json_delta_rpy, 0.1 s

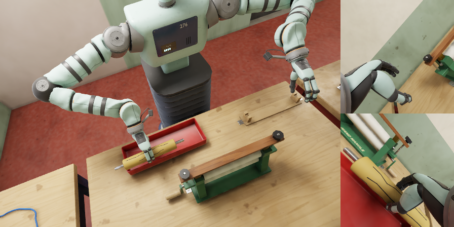R 403 -271 89, 13 0 -99, 99 1 13, 38, tips 12 14 105, 18 64 105, 4 65 105. L 494 283 257, 37 -5 -93, -92 12 -38, 59, tips 13 -3 104, 18 -75 105, 4 -75 105. Base. Camera 777 -208 796, -60 9 -80, 34 93 -15

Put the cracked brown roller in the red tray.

{"right": {"position": {"x": -13.1, "y": 16.7, "z": -0.3}, "rotation": {"roll": 0.1, "pitch": 0.7, "yaw": 0.1}, "grip": 0.28}}
